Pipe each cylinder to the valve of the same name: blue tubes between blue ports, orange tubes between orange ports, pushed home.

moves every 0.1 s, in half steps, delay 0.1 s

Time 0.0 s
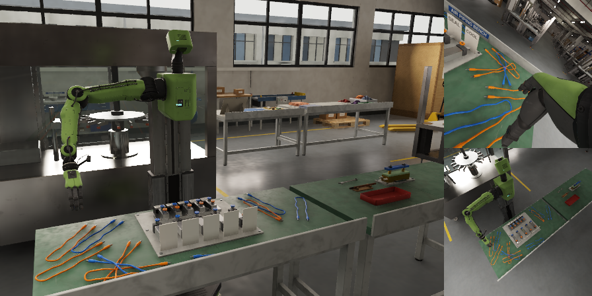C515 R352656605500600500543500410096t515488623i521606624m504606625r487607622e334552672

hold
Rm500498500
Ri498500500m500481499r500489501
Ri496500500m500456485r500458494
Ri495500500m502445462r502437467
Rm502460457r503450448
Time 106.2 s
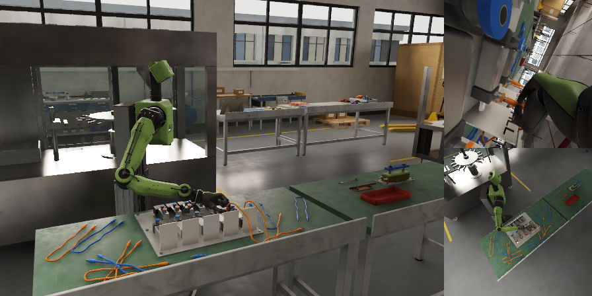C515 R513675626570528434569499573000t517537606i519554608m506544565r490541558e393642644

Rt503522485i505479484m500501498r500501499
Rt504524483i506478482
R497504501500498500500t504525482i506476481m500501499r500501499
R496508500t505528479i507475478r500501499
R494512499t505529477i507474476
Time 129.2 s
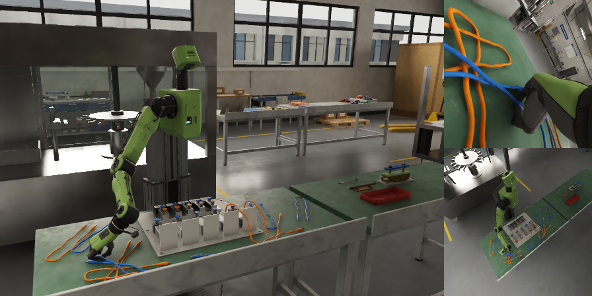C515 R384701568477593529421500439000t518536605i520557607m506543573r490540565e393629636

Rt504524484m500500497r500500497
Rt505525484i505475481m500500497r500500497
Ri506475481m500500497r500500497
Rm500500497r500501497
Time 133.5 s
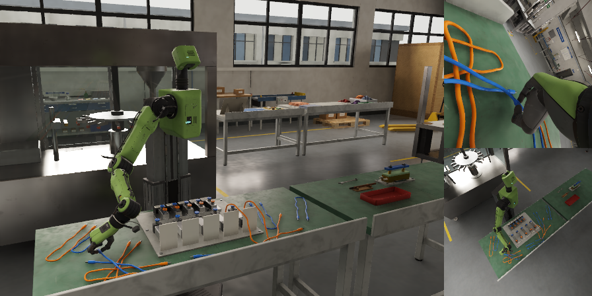C515 R384691568472592528421495439000t518537606i518559608m506545563r490543555e389627637

R502462501500502504500
R500478500501502503500
hold
hold
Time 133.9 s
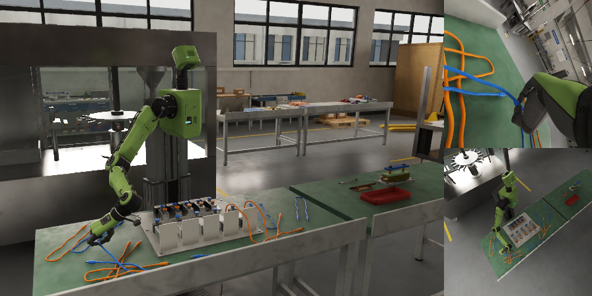C515 R384686568469591528421492439000t518537606i518559608m506545563r490543555e387625636

hold
hold
hold
R495484506500492504500
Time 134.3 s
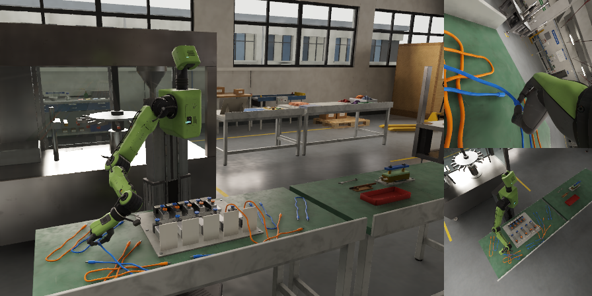C515 R383686568469591528421492439000t518537606i518559608m506545563r490543555e387625636

R485464513502484510500
R478446521503480517500
R475436526504476521500
R474434530505474524500
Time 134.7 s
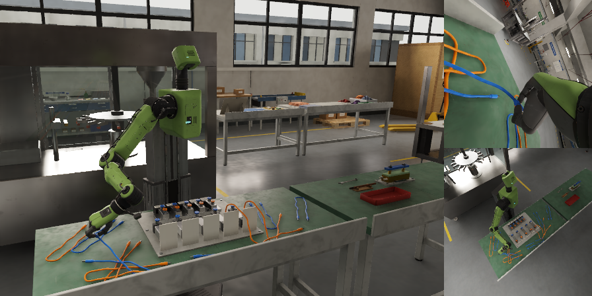C515 R380677572457587525430486430000t518537606i518559608m506545563r490543555e380622638

R472436533504474526500
R470442543501478527500
R468452552497484523500
R472480553488498512500
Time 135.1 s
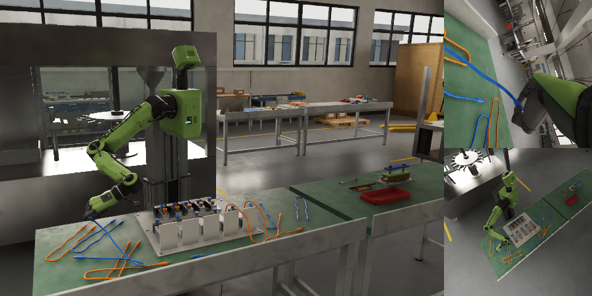C515 R371662581436575515450473418000t518537606i518559608m506545563r490543555e363607642

R477508551481510498500
R491520551481512489500
R506522551484506486500
R526520551499494487500
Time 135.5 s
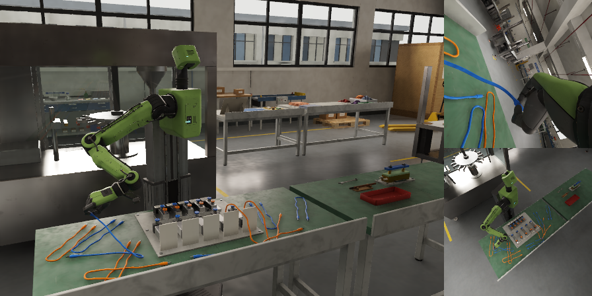C515 R369664591439579509444466424000t518537606i518559608m506545563r490543555e359603645

R540524553514484489500
R545542551514492482500
R544560548511508476500
R538566539504522476500
